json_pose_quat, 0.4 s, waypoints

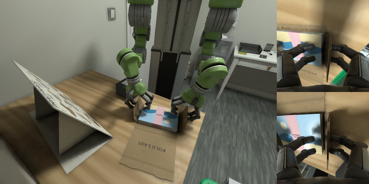R 382 -115 33, 2 27 -96, -9 -96 -27, 35, tips 18 -27 131, 18 24 130, -18 24 130, -18 -27 130. L 388 78 34, 4 -28 -96, 10 96 -27, 36, tips 18 25 130, 18 -27 131, -18 -27 131, -18 25 131. Base. Camera 871 -38 468, -81 -16 -56, -21 98 3
{"right": {"position": [0.382, -0.115, 0.033], "rotation": [0.138, -0.989, 0.048, -0.004], "gripper": 0.035, "thumb": [0.018, -0.027, 0.131], "index": [0.018, 0.024, 0.130], "middle": [-0.018, 0.024, 0.130], "ring": [-0.018, -0.027, 0.130]}, "left": {"position": [0.388, 0.078, 0.034], "rotation": [0.026, 0.046, 0.989, -0.139], "gripper": 0.036, "thumb": [0.018, 0.025, 0.130], "index": [0.018, -0.027, 0.131], "middle": [-0.018, -0.027, 0.131], "ring": [-0.018, 0.025, 0.131]}, "base": [0.000, 0.000, 0.000]}

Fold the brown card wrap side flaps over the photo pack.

{"right": {"position": [0.395, -0.104, 0.057], "rotation": [0.113, -0.992, 0.048, -0.005], "gripper": 0.038, "thumb": [0.018, -0.027, 0.130], "index": [0.018, 0.026, 0.130], "middle": [-0.018, 0.026, 0.130], "ring": [-0.018, -0.026, 0.130]}, "left": {"position": [0.346, 0.070, 0.050], "rotation": [0.165, 0.046, 0.979, -0.112], "gripper": 0.038, "thumb": [0.018, 0.026, 0.130], "ring": [-0.018, 0.026, 0.131]}}
